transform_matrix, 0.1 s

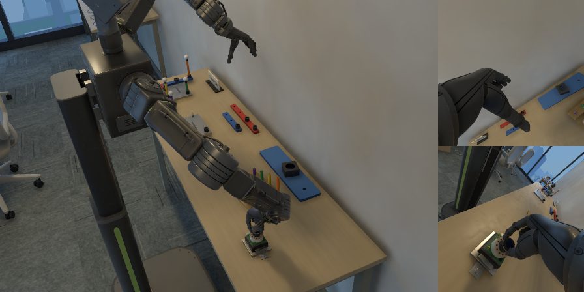R 295 -404 73, -1 1 -100, -12 99 1, 3, tips 2 28 104, 24 50 105, 5 38 58, -8 35 52, -18 34 47. L 474 -15 482, 0 0 -100, -100 0 0, 81, tips 13 10 103, 18 -89 104, 3 -90 105, -11 -90 102, -24 -88 86. Base. Camera -116 -1227 1079, 29 76 -58, 90 -42 -9
right matrix: -0.993 -0.115 -0.014 0.295 -0.115 0.993 0.012 -0.404 0.013 0.013 -1.000 0.073; gripper: 0.003; thumb: 0.002 0.028 0.104; index: 0.024 0.050 0.105; middle: 0.005 0.038 0.058; ring: -0.008 0.035 0.052; little: -0.018 0.034 0.047
left matrix: 0.000 -1.000 -0.002 0.474 -1.000 0.000 0.002 -0.015 -0.002 0.002 -1.000 0.482; gripper: 0.081; thumb: 0.013 0.010 0.103; index: 0.018 -0.089 0.104; middle: 0.003 -0.090 0.105; ring: -0.011 -0.090 0.102; little: -0.024 -0.088 0.086
base: 0.000 0.000 0.000

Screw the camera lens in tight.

right matrix: -0.993 -0.115 -0.014 0.295 -0.115 0.993 0.011 -0.404 0.013 0.013 -1.000 0.073; gripper: 0.000; thumb: 0.012 0.035 0.102; index: 0.018 0.041 0.101; little: -0.018 0.034 0.048
left matrix: 0.000 -1.000 -0.002 0.474 -1.000 0.000 0.001 -0.016 -0.001 0.002 -1.000 0.482
